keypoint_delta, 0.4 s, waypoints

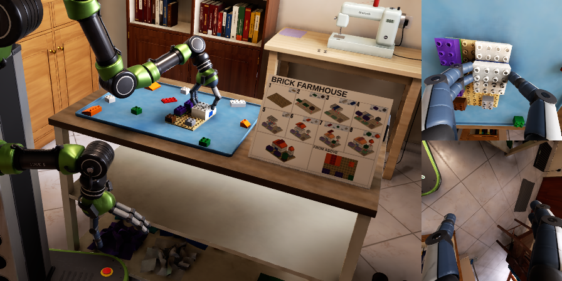R -181 815 915, 51 86 -5, 85 -52 -7, 126, tips 0 -75 146, 12 74 147, -12 74 147. L 29 758 1653, -2 100 1, 88 2 -47, 57, tips 0 36 144, 12 -38 146, -12 -38 146. Base. Camera 817, 3 49 87, 100 -7 0

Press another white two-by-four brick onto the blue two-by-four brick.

R500500500i500500500m500500500 L501519498482500509508498495t500469490i500526494m500526494 B500500500
